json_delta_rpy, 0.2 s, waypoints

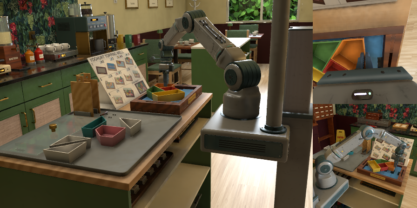R 547 -408 71, 0 8 -100, 2 -100 -8, 3. Base. Camera -136 1302 493, 38 -88 -28, -92 -39 -4

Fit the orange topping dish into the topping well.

{"arm": {"position": {"x": 0.1, "y": 0.0, "z": -1.0}, "rotation": {"roll": -0.4, "pitch": 0.0, "yaw": 0.0}, "grip": 0.16}}
